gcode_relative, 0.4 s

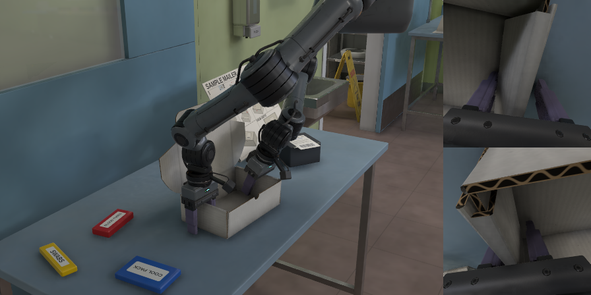R 309 54 875, 36 -23 -90, 55 84 0, 30. L 432 262 866, 0 0 -100, 56 83 0, 60. Base. Camera 252 1482 1574, 9 -92 -37, -100 -9 -2

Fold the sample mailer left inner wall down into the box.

T2 G91 G1 X0.3 Y0.2 Z-0.5 A-0.2 B0.2 C-0.3 S0.5
